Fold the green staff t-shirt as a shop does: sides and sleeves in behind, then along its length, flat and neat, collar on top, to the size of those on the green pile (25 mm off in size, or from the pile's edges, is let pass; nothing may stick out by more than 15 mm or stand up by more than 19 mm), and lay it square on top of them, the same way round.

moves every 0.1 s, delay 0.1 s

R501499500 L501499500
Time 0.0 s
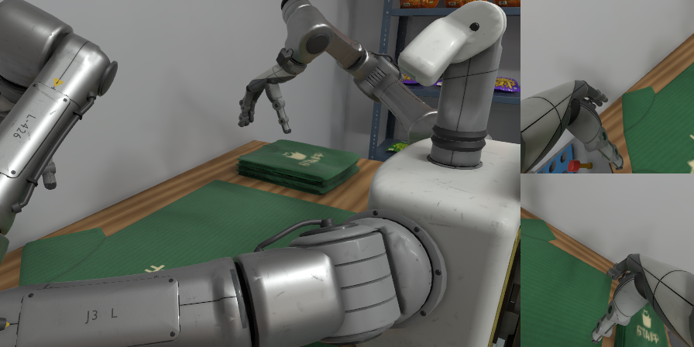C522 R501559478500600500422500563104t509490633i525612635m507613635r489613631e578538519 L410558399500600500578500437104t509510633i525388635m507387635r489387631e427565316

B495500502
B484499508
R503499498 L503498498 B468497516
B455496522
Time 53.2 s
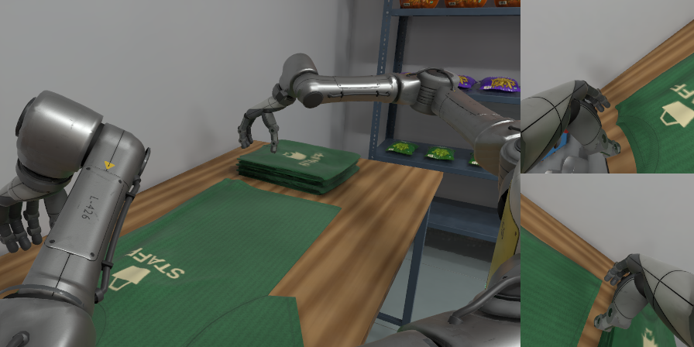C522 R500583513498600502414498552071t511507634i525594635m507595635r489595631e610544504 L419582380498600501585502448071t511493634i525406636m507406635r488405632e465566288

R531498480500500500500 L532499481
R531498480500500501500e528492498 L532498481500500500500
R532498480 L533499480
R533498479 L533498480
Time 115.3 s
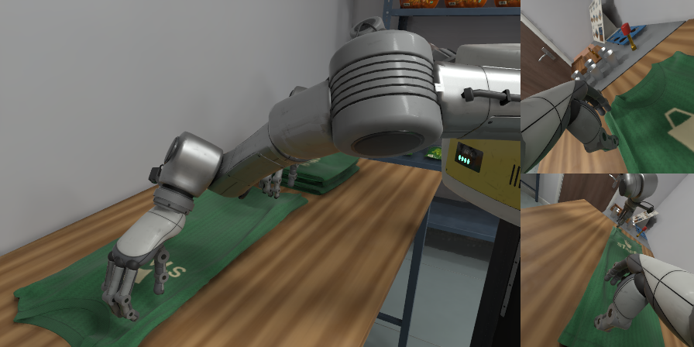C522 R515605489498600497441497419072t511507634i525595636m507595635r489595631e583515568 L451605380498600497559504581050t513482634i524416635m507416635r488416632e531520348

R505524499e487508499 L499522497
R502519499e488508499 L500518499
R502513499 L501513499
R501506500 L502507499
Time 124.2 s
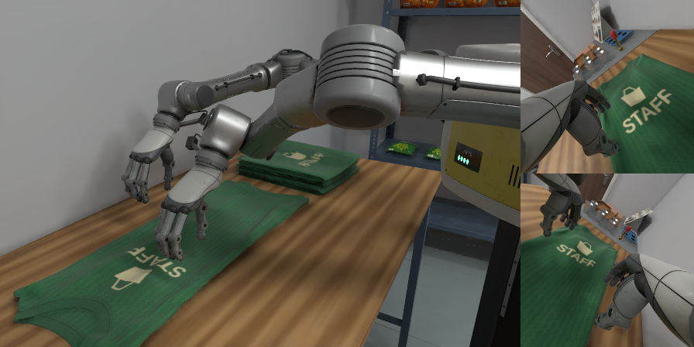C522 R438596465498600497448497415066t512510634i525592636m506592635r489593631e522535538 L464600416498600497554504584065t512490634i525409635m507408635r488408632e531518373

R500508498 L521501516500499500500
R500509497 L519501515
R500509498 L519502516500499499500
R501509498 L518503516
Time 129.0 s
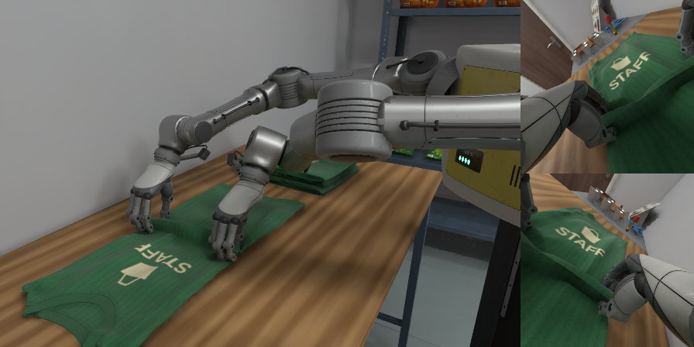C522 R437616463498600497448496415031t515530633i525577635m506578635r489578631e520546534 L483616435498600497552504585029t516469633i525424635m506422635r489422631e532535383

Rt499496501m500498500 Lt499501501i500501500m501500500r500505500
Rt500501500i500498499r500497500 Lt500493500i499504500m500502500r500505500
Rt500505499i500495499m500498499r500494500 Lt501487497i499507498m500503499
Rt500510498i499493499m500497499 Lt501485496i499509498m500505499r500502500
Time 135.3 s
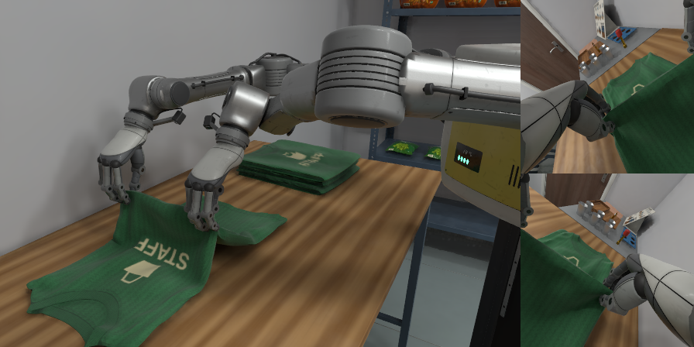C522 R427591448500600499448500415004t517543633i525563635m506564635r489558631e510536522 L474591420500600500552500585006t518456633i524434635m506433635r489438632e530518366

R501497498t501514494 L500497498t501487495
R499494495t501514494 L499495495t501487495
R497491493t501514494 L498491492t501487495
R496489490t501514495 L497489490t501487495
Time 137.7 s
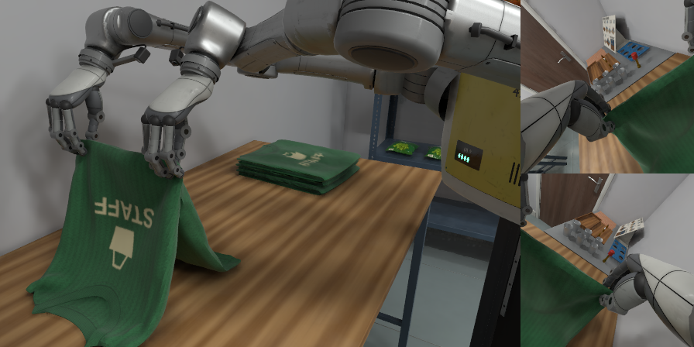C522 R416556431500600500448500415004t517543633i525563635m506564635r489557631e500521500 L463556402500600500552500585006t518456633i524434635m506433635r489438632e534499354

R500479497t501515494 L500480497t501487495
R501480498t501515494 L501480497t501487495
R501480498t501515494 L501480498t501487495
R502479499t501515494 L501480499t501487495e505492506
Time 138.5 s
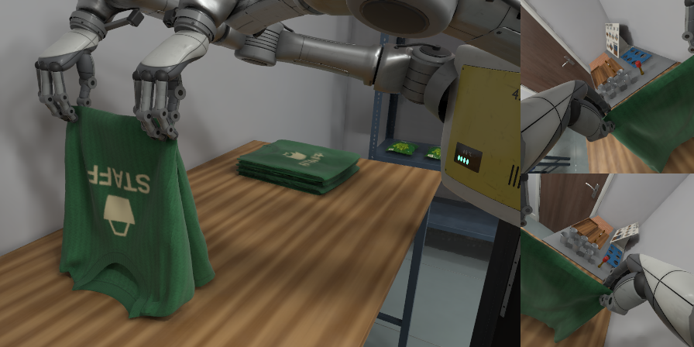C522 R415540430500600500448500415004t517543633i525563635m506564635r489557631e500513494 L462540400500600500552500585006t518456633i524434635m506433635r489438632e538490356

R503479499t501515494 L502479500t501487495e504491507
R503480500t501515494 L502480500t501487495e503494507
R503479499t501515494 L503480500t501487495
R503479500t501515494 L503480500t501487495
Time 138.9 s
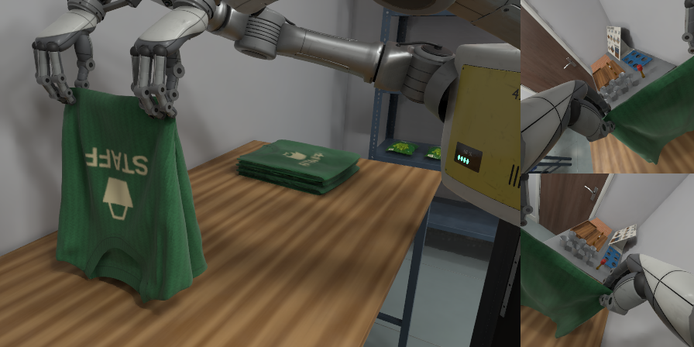C522 R415532430500600500448500415004t517543633i525563635m506564635r489557631e501508492 L462532401500600500552500585006t518456633i524434635m506433635r489438632e540484359

R503480500t501515494 L503481501t501487495
R503483501t501515494 L503484501t501487495
R503488501t501515494 L503488501t501487495e502496507
R503491501t501515494 L502491500t501487495e503495507
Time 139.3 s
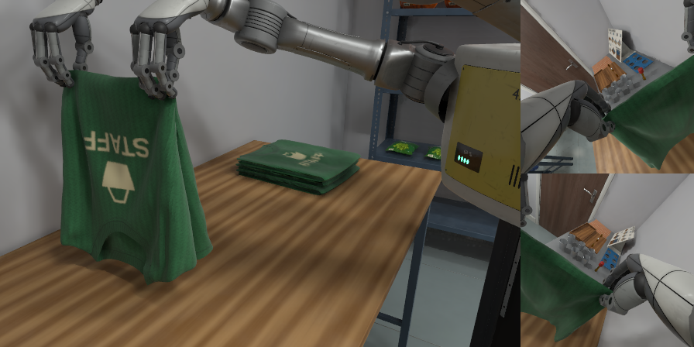C522 R416525430500600500448500415004t517543633i525563635m506564635r489557631e501504489 L463525401500600500552500585006t518456633i524434635m506433635r489438632e541481360

R503495500t501515494 L502494500t501487495e502498506
Rt501515494 Lt501487495
Rt501515494 Lt501487495
Rt501515494 Lt501487495
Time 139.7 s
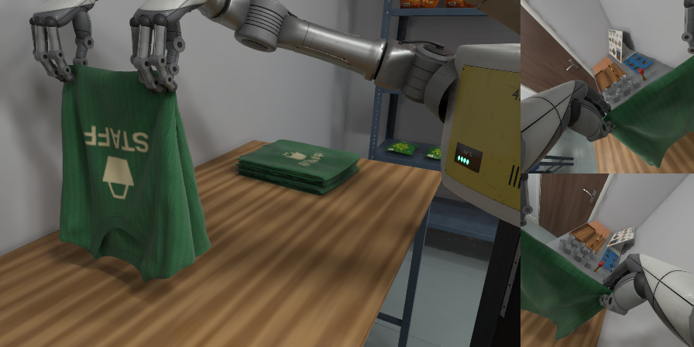C522 R416524431500600500448500415004t517543633i525563635m506564635r489557631e501503488 L463523402500600500552500585006t518456633i524434635m506433635r489438632e543479362

Rt501515494 Lt501487495
Rt501515494 Lt501487495
R503498499t501515494 Lt501487495
R504498499t501515494 L503499499t501487495
Rt501515494 Lt501487495
Rt501515494 Lt501487495
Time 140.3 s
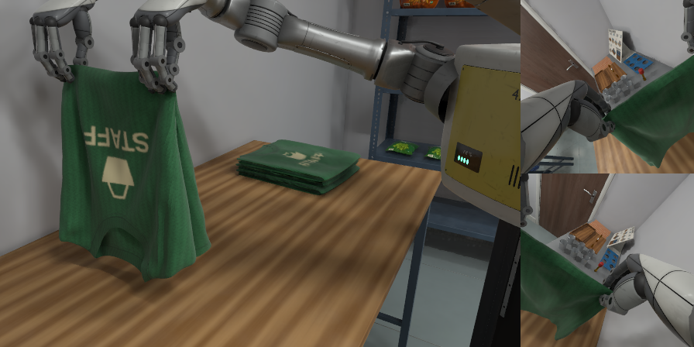C522 R416523430500600500448500415004t517543633i525563635m506564635r489557631e501503488 L463523402500600500552500585006t518456633i524434635m506433635r489438632e543479362

Rt501515494 Lt501487495
Rt501515494 Lt501487495
Rt501515494 Lt501487495
Rt501515494 Lt501487495
Rt501515494 Lt501487495
Rt501515494 Lt501487495
R504498499500501500500t501515494 L502499496500501500500t501487495
R505498498500502500500t501515494 L503498494500502500500t501487495
R508497497500504500500t501515494 L504497490500504501500t501487495
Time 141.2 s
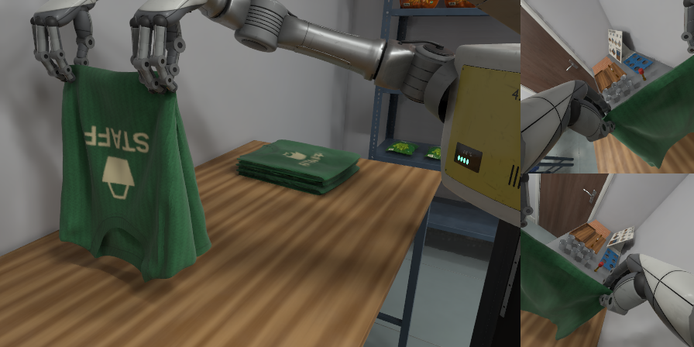C522 R417523430500600500447500415004t517543633i525563635m506564635r489557631e501503489 L463524401501600500553500585006t518456633i524434635m506433635r489438632e543479361

R510497495500505500500t501515494 L504497486501505501500t501487495
R513497494500507500500t501515494 L504497483501507500500t501487495
R514497493500508500500t501515494 L504497481500508500500t501487495
R514496494499508500500t501515494 L505497481500508500500t501487495
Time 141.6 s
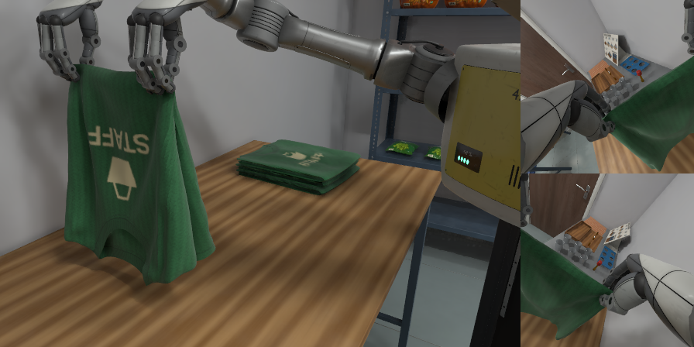C522 R420523429500600500440501420004t517543633i525563635m506564635r489557631e502503493 L464523395500600500560500580006t518456633i524434635m506433635r489438632e544478353

R514496494499508500500t501515494 L505497481500508500500t501487495
R515496493500508500500t501515494 L504497481500508500500t501487495
R515497493500508500500t501515494e503495506 L503497481500508500500t501487495e505499479
R515497492500508500500t501515494 L503497482500508500500t501487495
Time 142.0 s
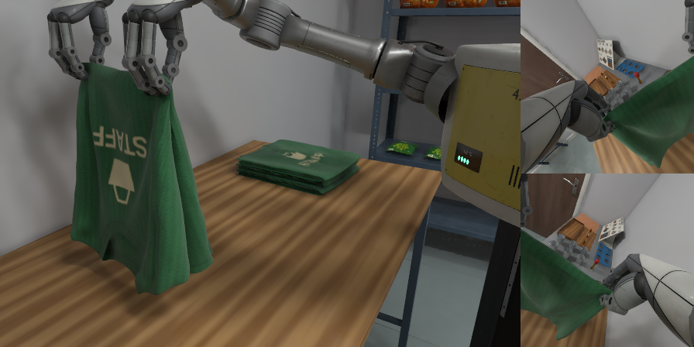C522 R425522426500600500431500428004t517543633i526563635m506564635r489557631e504503499 L465522388500600500569500572006t518456633i524434635m506433635r489438632e546477343

R515497493500508500500t501515494 L504496482500508500500t501488495
R515497493500508500500t501515494 L504497482501508500500t501488495
R515497492500508500500t501515494 L503497482501508500500t501488495m500505499
R515497491500508500500t501515494 L503497482500508500500t501488496
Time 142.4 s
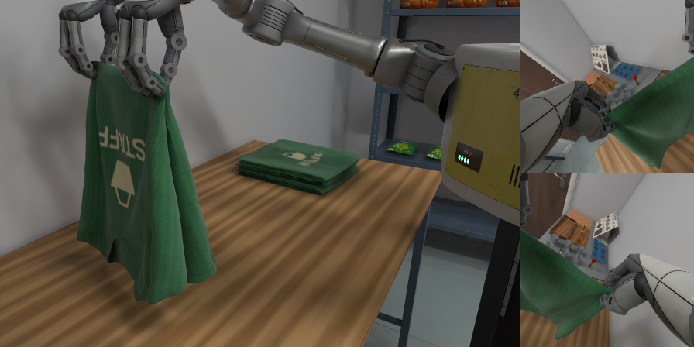C522 R431521423500600500423500437004t517543633i526563635m506564635r489557631e505501502 L466521381500600500577500564006t518456632i524434635m506433635r489438632e549477333

R515496492500508500500t501515494 L503497482500508500500t501488496
R516496493500508500500t501515494 L503497483500508500500t501487495
R516496492500508500500t501515494 L503497483500509500500t501487495i499510497m500505498r500501500
R516497491500508500500t501515494 L502497483500508500500t501487495
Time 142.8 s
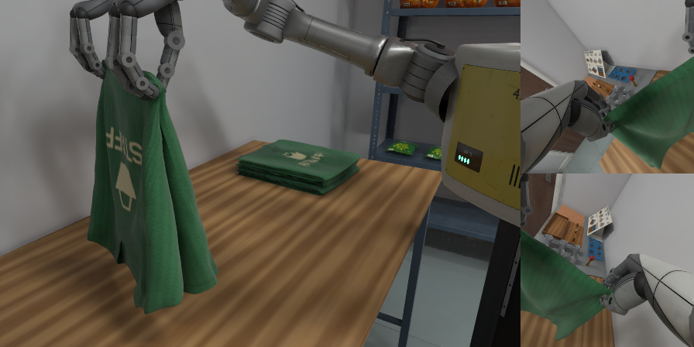C522 R437520420500600500416500446004t517543633i526563635m506564635r489557631e506499503 L466520374500600500584500554006t518456633i524434635m507434635r489438632e552478325

R516497490500508500500t501515494m500494498 L502497483501508500500t501487495
R516497491500508500500t501515494 L502497483501508500500t501487495
R516496491500508499500t501515494 L502497484500508500500t501487495e508503485
R516496491500508499500t501515494 L502497484500508500500t501487495
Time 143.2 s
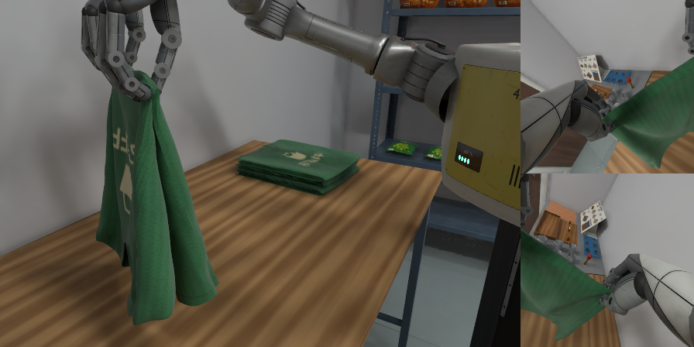C522 R443520417500600500410500457004t517543633i526563635m507564636r489557631e507498503 L466520367500600500590500544006t518456633i524434635m507434635r489439632e555479317

R517497490500507500500t501515494 L502496485500508500500t501487495
R515497491500507500500t501515494 L502497486500508500500t501487495
R513497492501506500500t501515494 L502497487500507501500t501487495i499510497
R510498494501505500500t501515494 L502498491500505501500t501487495
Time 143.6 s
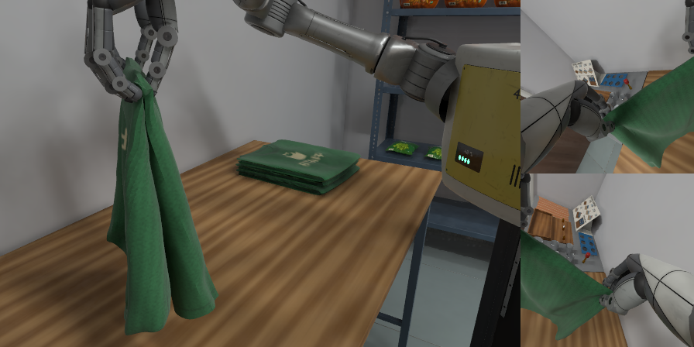C522 R448519413500600500406500467004t517543633i526563635m507564636r489557631e507496501 L467519361500600500594500533006t518456633i524434635m507434635r489439632e559480311

R508498496500504500500t501515494 L502498493500503500500t501487495
R505498498t501515494 Lt501487495
Rt501515494 Lt501487495
R502499500t501515494 Lt501487495
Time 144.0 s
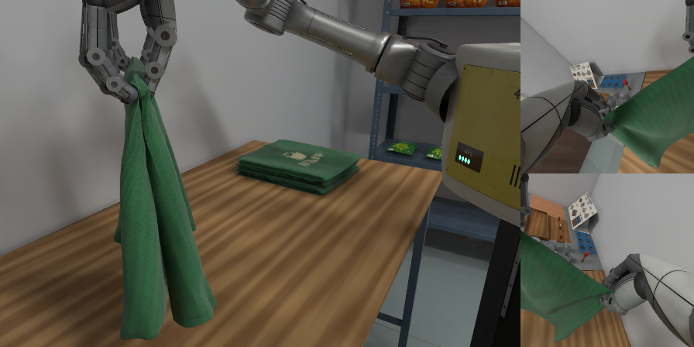C522 R451518411500600500404500471004t517543633i526563635m507564636r489557631e507495499 L467518358500600500596500529006t518456633i524435635m507434635r489439632e560481308

Rt501515494 L501499500t501487495
Rt501515494 Lt501487495
Rt501515494 Lt501487495
R501499500t501515494 Lt501487495
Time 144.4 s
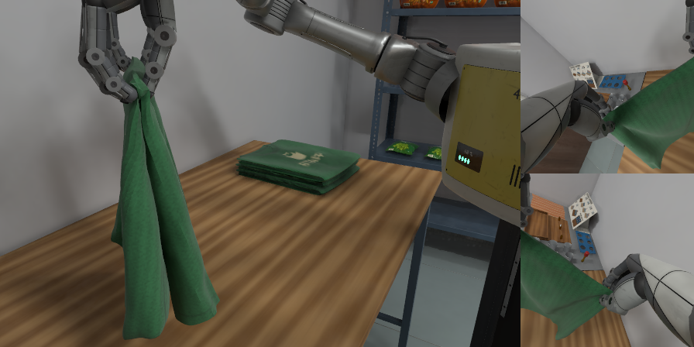C522 R451518411500600500404500471004t517543633i526563635m507564636r489557631e507495499 L467519358500600500596500529006t518456633i524435635m507434635r489439632e560481309

Rt501515494 Lt501487495
R501499500t501515494 Lt501487495
Rt501515494 Lt501487495
Rt501515494 Lt501487495
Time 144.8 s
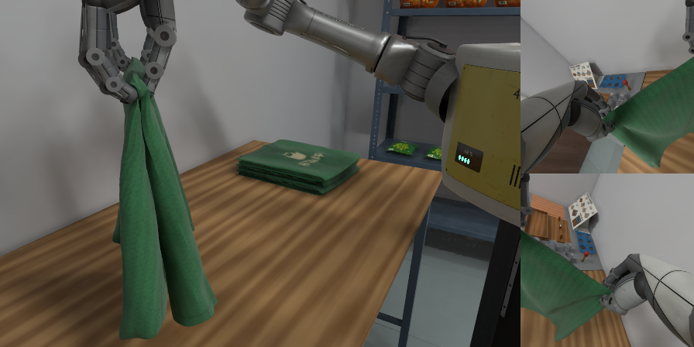C522 R451519411500600500404500471004t517543633i526563635m507564636r489557631e507495499 L467519359500600500596500529006t518456633i524435635m507434635r489439632e560481309

Rt501515494 Lt501487495
Rt501515494 Lt501487495
Rt501515494 Lt501487495 B500499499
Rt501515494 Lt501487495 B498498493
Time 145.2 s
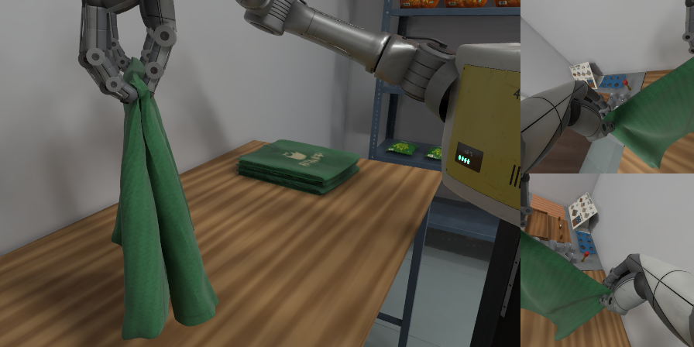C522 R451519411500600500404500471004t517543633i526563635m507564636r489557631e507495499 L467519359500600500596500529006t518456633i524435635m507434635r489439632e560481309

Rt501515494 Lt501487495 B496495483
Rt501515494 L502498502500501500500t501487495 B493492471
Rt501515494 Lt501487495 B491488461
Rt501515494 Lt501487495 B489486451
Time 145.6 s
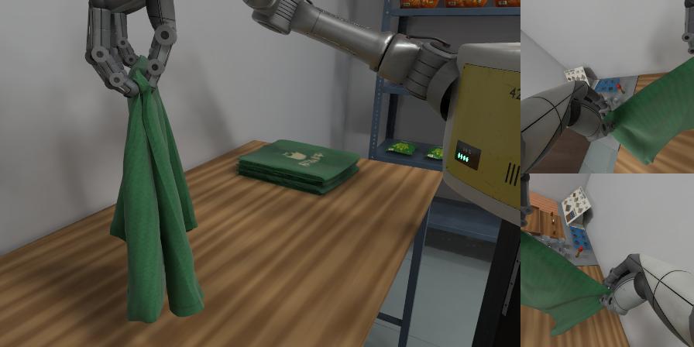C522 R451519424500600500403500477004t517543633i526563635m507564636r489557631e511495507 L464519371500600500597500523006t518456633i524435635m507434635r489439632e556481314

Rt501515494 Lt501487495i499510496 B487483442
Rt501515494 Lt501487495 B484482435
Rt501515494 Lt501487495 B482480429
Rt501515494 Lt501486495 B481479423
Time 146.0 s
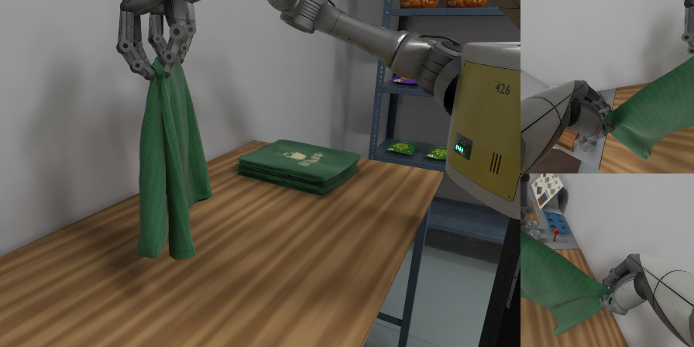C522 R458519464500600500400500494004t517543633i526563635m507564636r489557631e530495533 L461519409500600500600500506005t518456633i524435635m507434635r489439632e543481335

Rt501515494 Lt501486495 B481477419
Rt501515494 Lt501486495 B480477417
R501499500t501515494 Lt501487495 B480476416
Rt501515494 Lt501487495 B480477417
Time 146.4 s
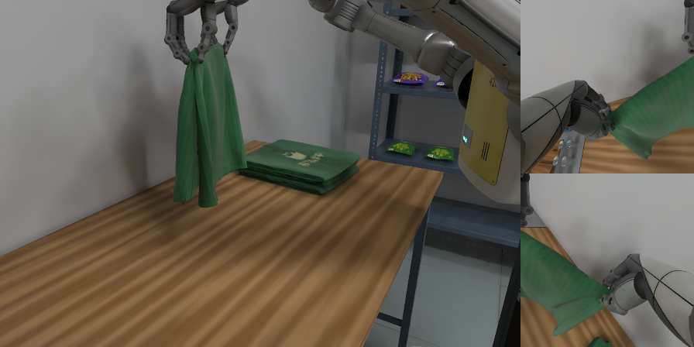C522 R478519515500600500401500517004t517543633i526563635m507564636r489557631e563495564 L469519460500600500598500482005t518456633i524435635m507434635r489439632e531481369

Rt501515494 Lt501487495 B480478420
Rt501515494 Lt501486495 B481479424
Rt501515494 Lt501486495 B483480429
Rt501515494 Lt501487495 B485481435
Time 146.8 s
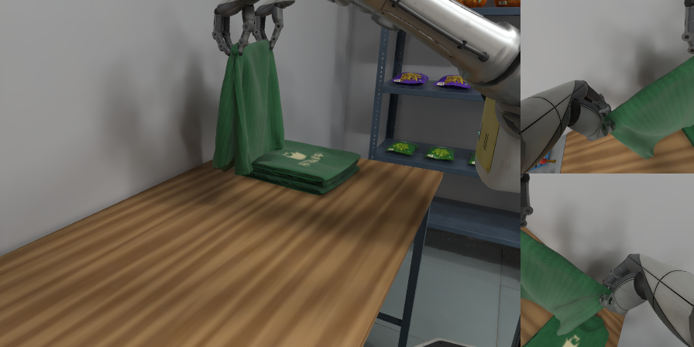C522 R509518558500600500408500539004t517543633i526563635m507564636r489557631e604495587 L487518507500600500592500460005t518456633i524435635m507434635r489439632e527481404

Rt501515494 Lt501486494i499510497m499506498r500501500 B486484443
Rt501515494 Lt501486494 B489486452
Rt501515494 L500499497501500500500t501486495 B491489461
Rt501515494 Lt501487495 B493492471
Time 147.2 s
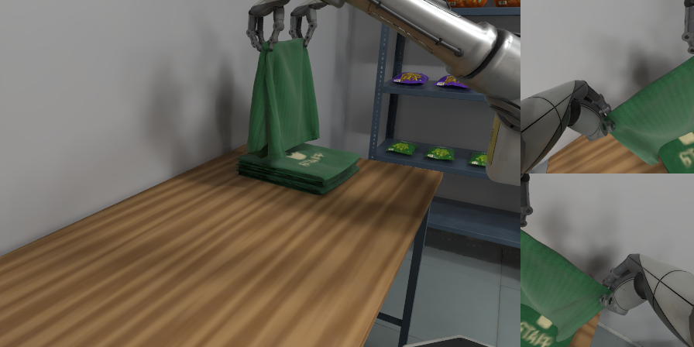C522 R536518583500600499415500553004t517543633i526563635m507563636r489557631e635495597 L506518537500600500584500446005t518456633i524435635m506434635r489440632e529481430

Rt501515494 Lt501486495 B496495482
Rt501515494 Lt501486495
Rt501515494 Lt501486495
Rt501515494 Lt501486494i499511497
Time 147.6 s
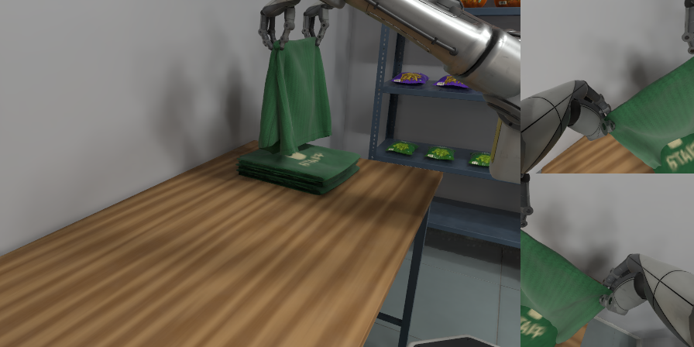C522 R543518589500600500418500557004t517543633i526563635m507564635r489557631e647495600 L512518544500600500582500443005t518456633i524435635m506434635r489440632e530481439

Rt501515494 Lt501486494r500501500
Rt501515494 Lt501486494
Rt501515494 Lt501485494
Rt501515494 Lt501485494
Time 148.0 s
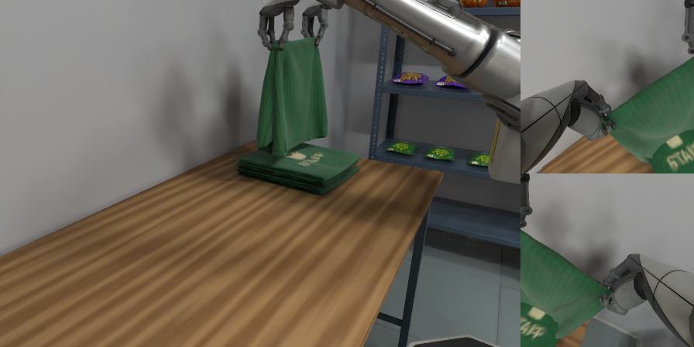C522 R543518589500600500418500557004t517543633i526563635m507563635r489557631e647495600 L512518544500600500582500443005t518456633i524436636m506434635r489440632e530481439

Rt501515494 Lt501485494
Rt501515494 Lt501485494
Rt501515494 L501499498t501485494
Rt501515494 Lt501485494
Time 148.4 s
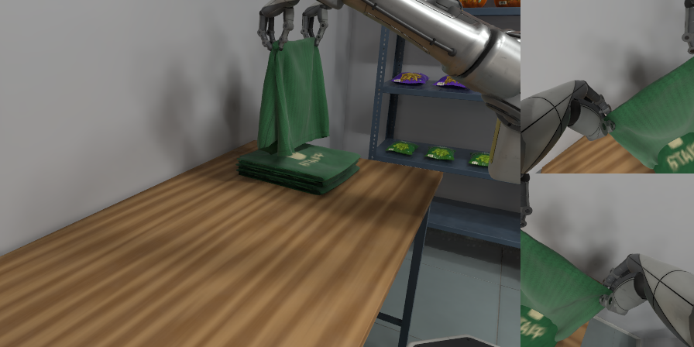C522 R543519589500600500418500557004t517543633i526563635m507564636r489557631e647495600 L511519544500600500582500443004t518456633i524436636m506434635r489440632e530481439

Rt501515494 L501499499t501485494
Rt501515494 Lt501485494
Rt501515494 Lt501485494
Rt501515494 Lt501485494
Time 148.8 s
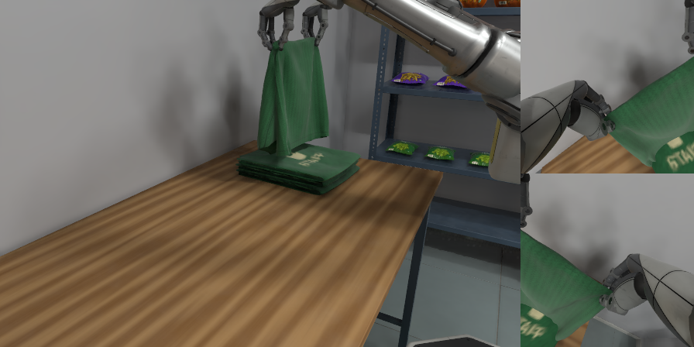C522 R543518589500600500418500557004t517543633i526563635m507563635r489557631e647495600 L511519544500600500582500443004t518456633i524436636m506434635r489440632e530481439

Rt501515494 Lt501485494
Rt501515494 Lt501485494
Rt501515494 Lt501485494
Rt501515494 Lt501485494
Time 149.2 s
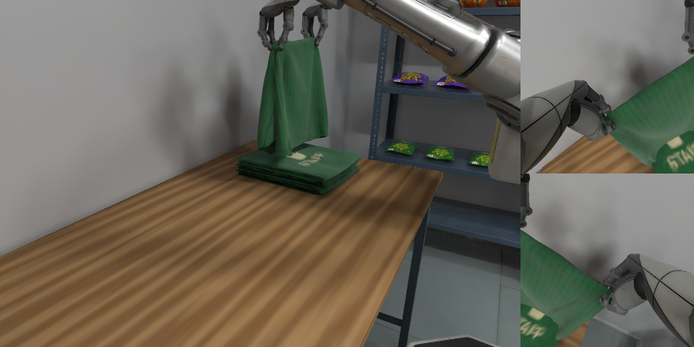C522 R543518589500600500418500557004t517543633i526563635m507563635r489557631e647495600 L511519544500600500582500443004t518456633i524436636m506434635r489440632e530481439

Rt501515494 Lt501485494
Rt501515494 Lt501485494
Rt501515494 Lt501485494
Rt501515494 Lt501485494
Rt501515494 Lt501485494
Rt501515494 Lt501485494
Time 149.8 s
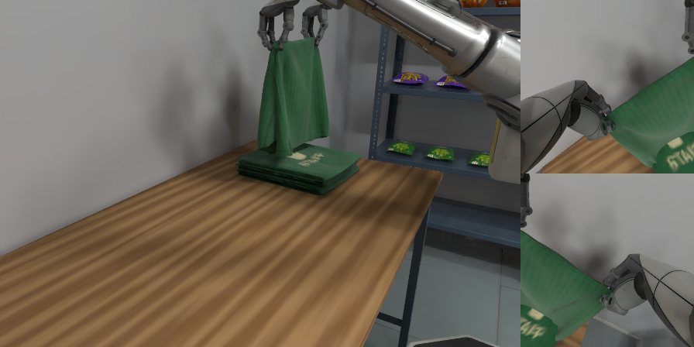C522 R543518589500600500418500557004t517543633i526563635m507563635r489557631e647495600 L511519544500600500582500443004t518456633i524436636m506434635r489440632e530481439

Rt501515494 Lt501485494
Rt501515494 Lt501485494
Rt501515494 Lt501485494
Rt501515494 Lt501485494
R500499499t501515494 L500499499t501485494
R498499501t501515494 L498499501t501485494
R494499503t501515494 L495499503t501485494
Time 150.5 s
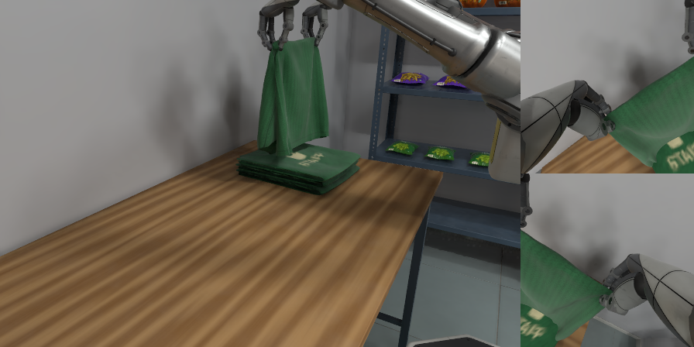C522 R543518589500600500418500557004t517543633i526563635m507563636r489557631e646495600 L511519544500600500582500443004t518456633i524436636m506434635r489440632e530481439

R491499505501500501500t501515494 L491499504501500501500t501485494
R489499506t501515494 L489499506t501485494
R487499507501500502500t501515494 L487499507501500502500t501485494
R486499507t501515494 L486499508t501485494
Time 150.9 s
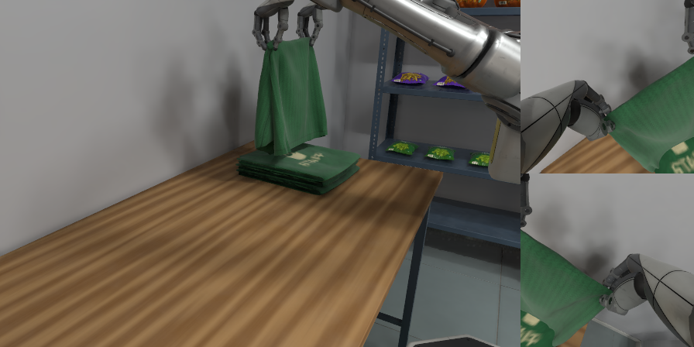C522 R538519592499600500418499557004t517543633i526563635m507564636r489557631e644495599 L507519547499600501582501443004t518456633i524436636m506434635r489440632e530483441

R487499508501501502500t501515494 L486499508501500502500t501485494
R486499508502501502500t501515494 L486499508t501485494
R486499508502500502500t501515494 L486499507501500502500t501485494
R486499508t501515494 L486499508502500502500t501485494
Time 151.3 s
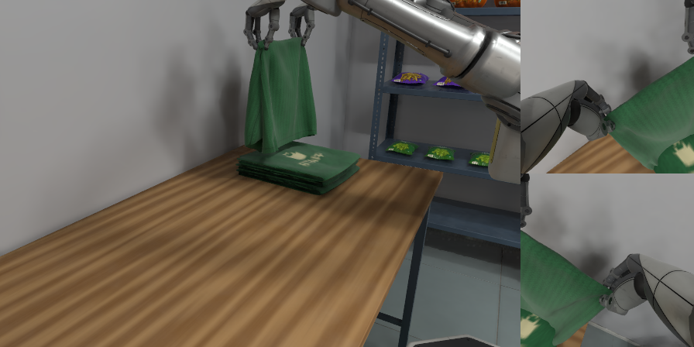C522 R532519596497600502418497557004t517543633i526563635m507564636r489557631e639497597 L500519551497600502582503443004t518456633i524436636m506434635r489440632e530484445

R486499508501500502500t501515494 L486500508502500502500t501485494
R487499508502500502500t501515494 L486500508502500502500t501485494m500506498
R487500508502500502500t501515494 L487500508t501485494i499511496e503504513
R487500508t501515494 L487499508501500502500t501485494
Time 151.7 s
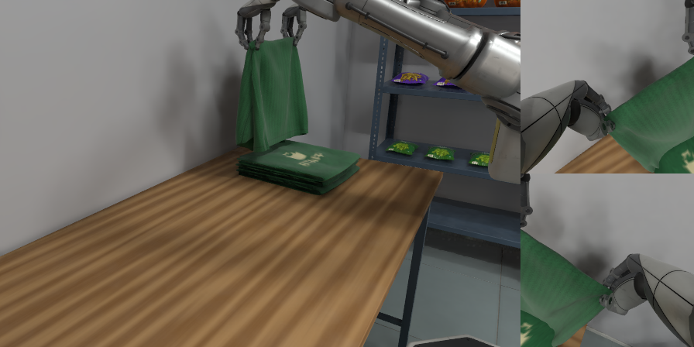C522 R526519600495600503418494557004t517543633i526563635m507564636r489557631e635498595 L494519555495600504582506443004t518456633i524436636m506435635r489440632e530487449

R487499508501501502500t501515494 L487499508501500502500t501485494
R486499508502501503500t501515494 L487500508502500502500t501485494
R486500508502500503500t501515494e488502493 L486500507502500502500t501485494
R487500507t501515494 L486500507502500503500t501485494
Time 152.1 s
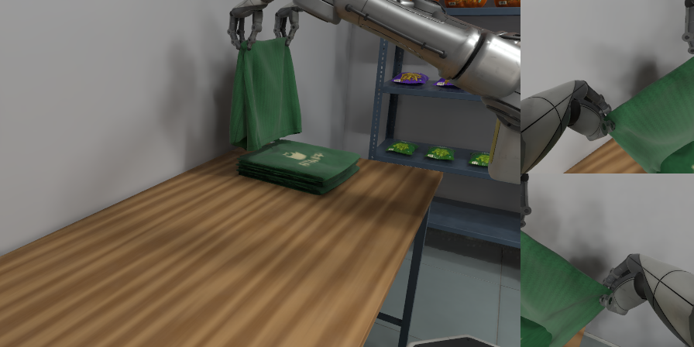C522 R519519604493600505418491557004t517543633i526563635m507564636r489557631e630499593 L488519559493600505582508443004t518456633i524436636m506435635r489440632e532488454

R488499508502500502500t501515494 L487500508t501485494
R487500508502500503500t501515494 L487500508501500502500t501485494
R486501508t501515494 L487500508502500502500t501485494
R486501509501500502500t501515494 L486500508502500503500t501485494
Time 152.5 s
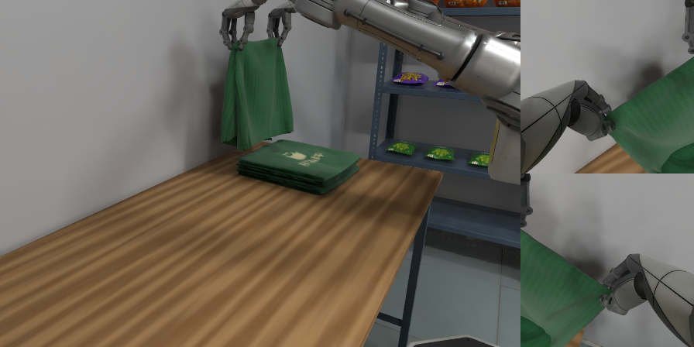C522 R513520608490599507418488556004t517543633i526563635m507564636r489557631e626499590 L482520562491599506582511443004t518456633i524436636m506435635r489440632e533491459

R485501508502500502500t501515494 L486501509502500503500t501485494
R486502509502500503500t501515494 L485503509502500503500t501485494
R486503510502501503500t501515494 L485504510t501485494
R486504510502501503500t501515494 L486504509502500503500t501485494
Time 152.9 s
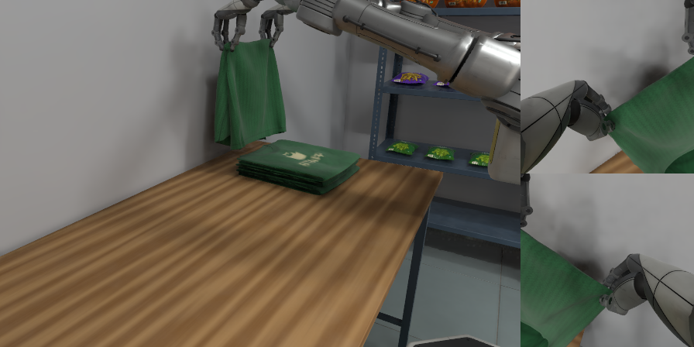C522 R507521612488599508419485556004t517543633i526563635m507564636r489557631e620501587 L475521567488599509581515444004t518456633i524436636m506435636r489440632e534494465

R486504509502500503500t501515494 L487504509502500503500t501485494
R488505507502500503500t501515494 L488505507502500503500t501485494
R490506506502500503500t501515494 L491506506502500503500t501485494
R493507505502500502500t501515494 L493508504t501485494
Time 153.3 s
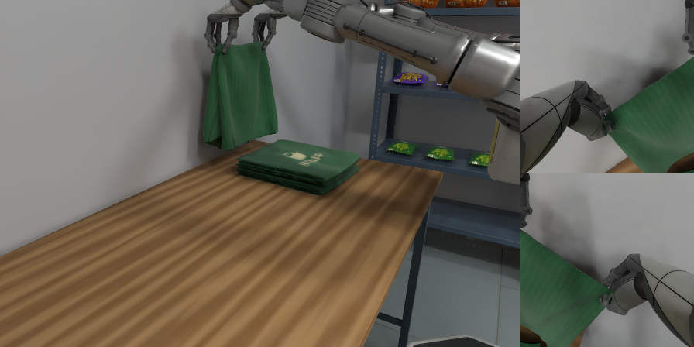C522 R500523617485598510419482556004t517543633i526563635m507564636r489557631e614504583 L469523571485598511581519444004t518456633i524436636m506435636r489440632e537498472

R495508503502500502500t501515494 L495509503502500502500t501485494
R496511502502500502500t501515494 L497511502502500502500t501485494
R498514501502500502500t501515494 L498513501501500502500t501485494e501509504
R499515500501500502500t501515494 L499515500501500502500t501485494
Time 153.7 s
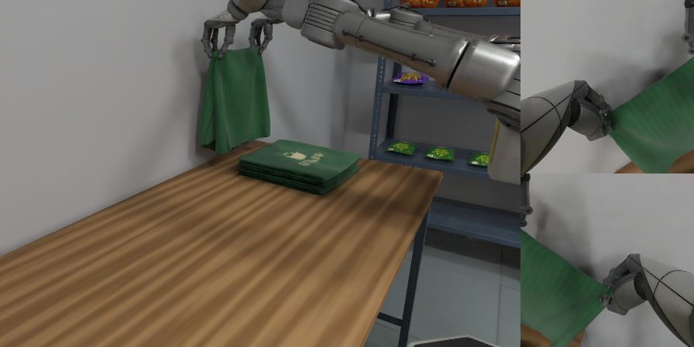C522 R497528619482598512420478555004t517543633i526563635m507564636r489557631e612507582 L466528574482598513580522444004t518456633i524436636m506435636r489440632e537502475

R500515500501500502500t501515494 L500515499t501485494
R500514500t501515494 L501514498501500501500t501485494
R500509498t501515494e498505498 L501510498501500501500t501485494
R501505498500500501500t501515494 L501505498t501485494
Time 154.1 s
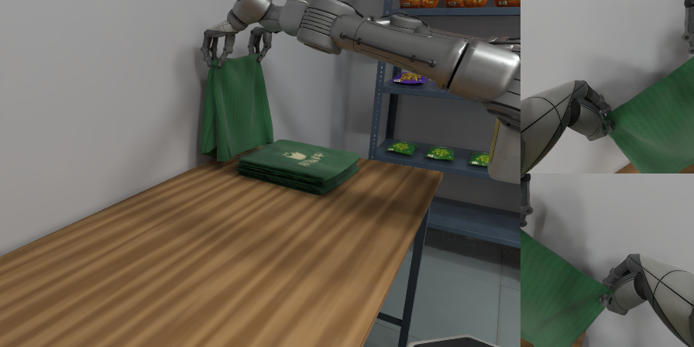C522 R497534620481597514420476555004t517543633i526563635m507564636r489557631e614511584 L465534574480597513580524444004t518456633i524436636m506434636r489440632e535504473

Rt501515494 Lt501485494
Rt501515494 L503500498t501485494
Rt501515494 Lt501485494
R502499498t501515494 Lt501485494
